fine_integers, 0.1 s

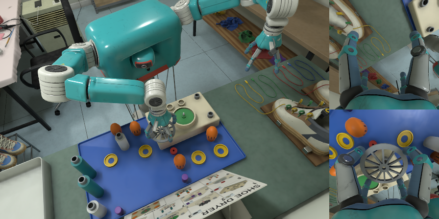R 476 -151 950, 0 0 -100, -100 -1 0, 102, tips 0 -59 123, 58 0 123, 0 56 123, -57 0 123. L 521 298 1085, 0 0 -100, 0 -100 0, 126, tips 0 73 123, 73 0 123, 0 -73 123, -73 0 123. Base. Camera 867 -316 1631, -54 27 -80, 54 84 -9
47645,-15093,95002,22286,-22102,16,10192,0,-5889,12319,5774,0,12287,0,5643,12337,-5702,0,12310,52091,29806,108486,31393,-3,-66,12610,0,7273,12311,7279,0,12308,0,-7278,12309,-7281,0,12308,0,0,0

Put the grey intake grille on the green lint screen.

46312,-9970,95955,22292,-22117,-27,9872,0,-5798,12327,5482,-100,12309,0,5450,12327,-5402,-100,12310,52085,29802,108492,31388,-4,-63,12610,0,7273,12311,7279,0,12308,0,-7278,12309,-7281,0,12308,0,0,0
